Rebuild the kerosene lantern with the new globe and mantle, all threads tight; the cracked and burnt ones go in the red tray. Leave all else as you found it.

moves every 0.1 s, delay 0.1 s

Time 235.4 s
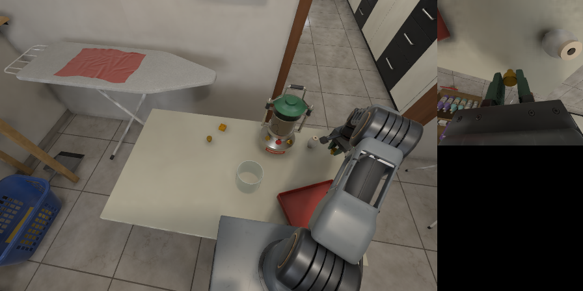C555 R630688372500600500463500593025e591587317

R500512500
R500507500
R500503500
hold
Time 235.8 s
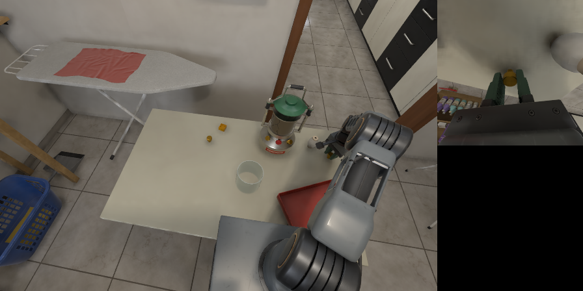C555 R630695372501600500463500593025e592592318

hold
R500501500500500500510
hold
hold
R500500500
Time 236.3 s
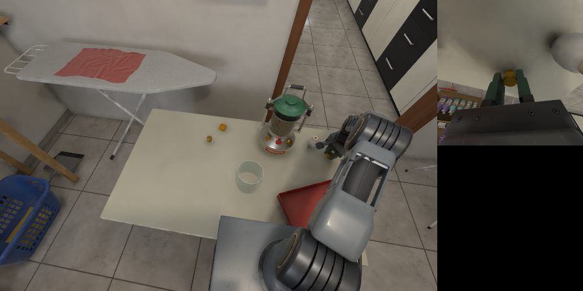C555 R630695372501600500463500593030e592592319

hold
hold
hold
R500490500
R500478500500500500495
